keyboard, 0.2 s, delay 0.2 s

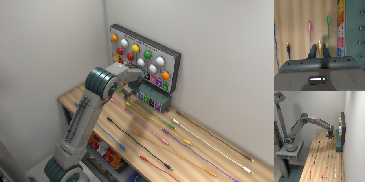R -47 887 919, -27 94 22, 65 1 76, 22. Base. Camera 960, 1 68 74, 100 -1 0

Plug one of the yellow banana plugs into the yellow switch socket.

> d3 f22 s2
